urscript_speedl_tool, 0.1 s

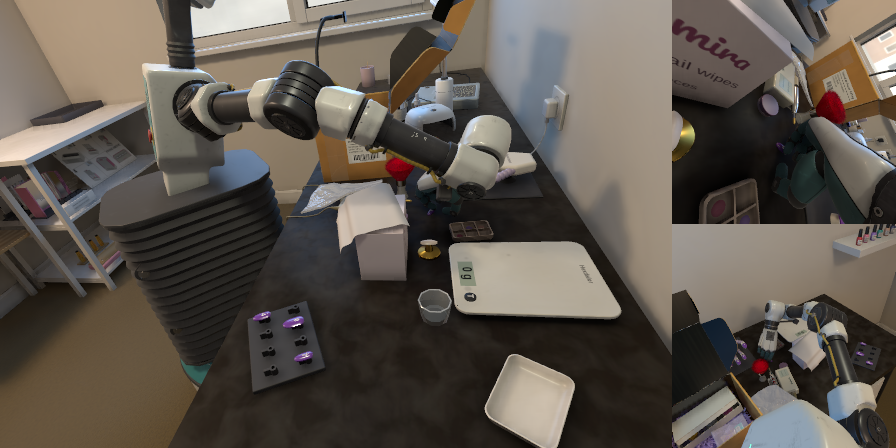R 162 439 663, 20 96 20, -70 -1 72, 6, tips 18 32 107, 18 62 108, 7 43 74, -10 40 66, -21 39 59. Base. Camera 1195, -9 55 83, 99 16 0

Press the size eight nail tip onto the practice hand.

speedl(in_tool([-0.002, -0.002, -0.009, 0.00, 0.00, 0.00]), a=5)
rq_move(238)
set_thumb([0.000, 0.000, 0.000])
set_index([0.000, 0.000, 0.000])
set_middle([0.000, 0.000, 0.000])
set_ring([0.000, 0.000, 0.000])
set_little([0.000, 0.000, 0.000])
set_base([0.000, 0.000, 0.00])
